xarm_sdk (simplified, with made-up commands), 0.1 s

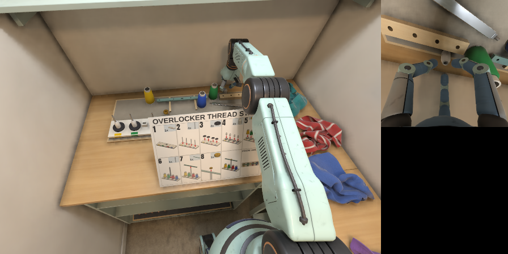R 750 -87 72, 20 -2 -98, 28 96 4, 33, tips 0 -24 146, 21 12 146, -21 12 145. Base. Camera 41 201 707, 58 -7 -81, -12 -99 0
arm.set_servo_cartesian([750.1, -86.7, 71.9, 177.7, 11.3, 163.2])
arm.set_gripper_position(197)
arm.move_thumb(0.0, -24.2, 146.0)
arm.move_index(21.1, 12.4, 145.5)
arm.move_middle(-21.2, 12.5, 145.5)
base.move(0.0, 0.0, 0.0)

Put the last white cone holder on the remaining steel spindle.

arm.set_servo_cartesian([751.0, -87.8, 54.9, 177.7, 11.4, 163.2])
arm.set_gripper_position(163)
arm.move_thumb(0.0, -20.2, 145.0)
arm.move_index(17.1, 9.4, 144.5)
arm.move_middle(-17.2, 9.5, 144.5)
base.move(0.0, 0.2, 0.0)
